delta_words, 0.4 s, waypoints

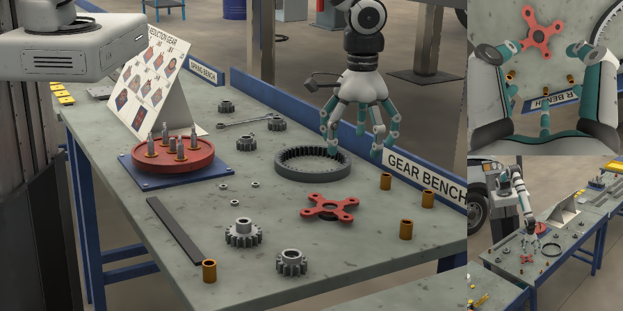R 244 430 1161, 0 100 -1, 79 1 61, 117, tips 0 -70 147, 61 -20 147, 38 52 147, -38 52 147, -61 -20 147. Base. Camera 584, -1 37 93, 100 2 0

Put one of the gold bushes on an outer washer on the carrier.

R right 40 down 30 away 40 tipaway 1 cw 7 close 30t500514500i483506500m490486500r511486500l517506500 B501500500
